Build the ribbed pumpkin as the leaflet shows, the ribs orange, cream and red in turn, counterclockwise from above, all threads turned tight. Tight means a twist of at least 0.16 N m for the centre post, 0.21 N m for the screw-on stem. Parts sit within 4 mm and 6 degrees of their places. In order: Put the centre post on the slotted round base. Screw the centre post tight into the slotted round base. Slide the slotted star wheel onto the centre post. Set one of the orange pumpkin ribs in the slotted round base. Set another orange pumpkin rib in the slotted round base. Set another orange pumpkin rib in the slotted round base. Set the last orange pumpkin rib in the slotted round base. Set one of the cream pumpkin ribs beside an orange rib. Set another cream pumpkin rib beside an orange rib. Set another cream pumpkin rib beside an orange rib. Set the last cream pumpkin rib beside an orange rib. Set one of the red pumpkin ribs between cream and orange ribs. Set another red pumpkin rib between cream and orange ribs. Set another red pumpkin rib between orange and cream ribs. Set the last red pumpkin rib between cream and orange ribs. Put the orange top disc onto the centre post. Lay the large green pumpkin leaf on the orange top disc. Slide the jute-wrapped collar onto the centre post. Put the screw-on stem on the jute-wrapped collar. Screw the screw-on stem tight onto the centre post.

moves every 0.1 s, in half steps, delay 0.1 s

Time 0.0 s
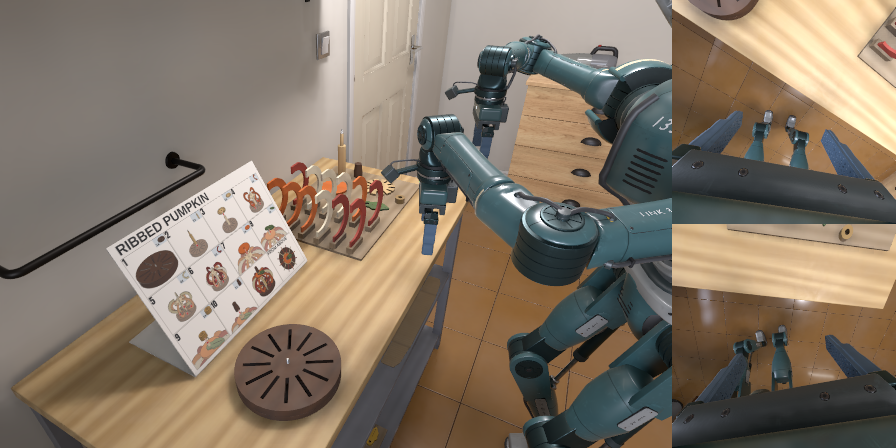C533 R585609498499600500516500599110e629565558 L544625433500600500515500599110e566579362

hold
R500494500 L500494500
R500480500e500482500 L500480500e500482500
R500464500e500464500 L500464500e500464500
R500456500e500456500 L500456500e500456500
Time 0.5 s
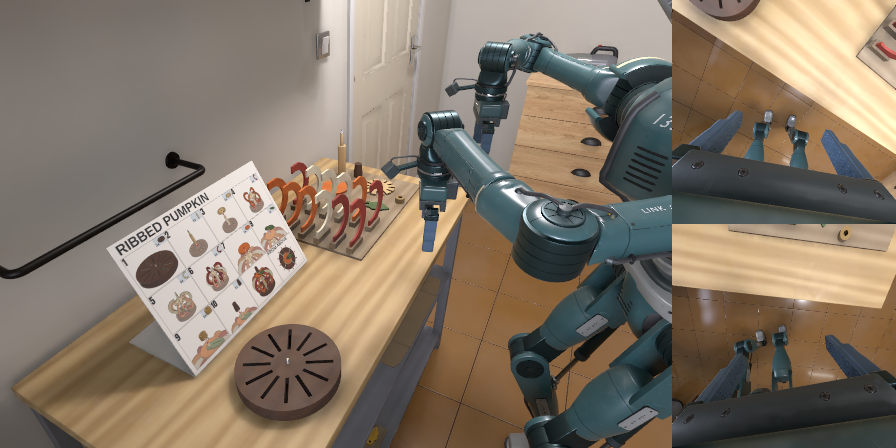C533 R585605498499600500516500599110e629561558 L544621433500600500515500599110e566575362

R500460500e500458500 L500460500e500458500
R500470500e500466500 L500470500e500466500
R500486500e500482500 L500486500
hold
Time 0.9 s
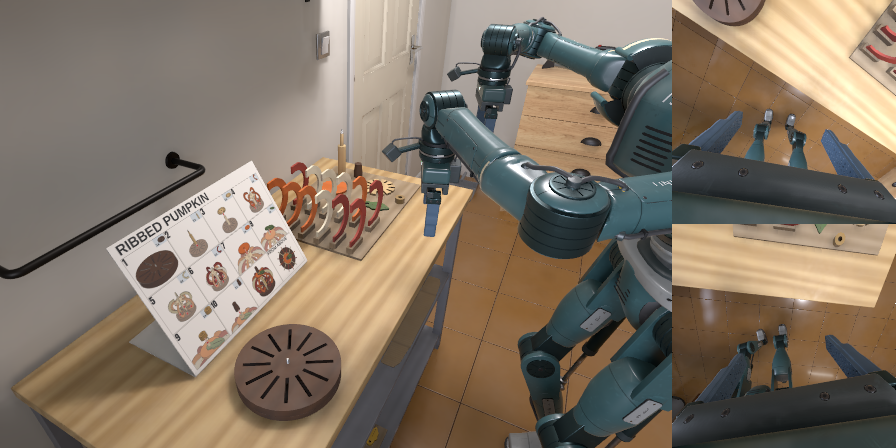C533 R585598498499600500516500599110e629554558 L544614433500600500515500599110e566568362

hold
hold
hold
L498486489
L496472475
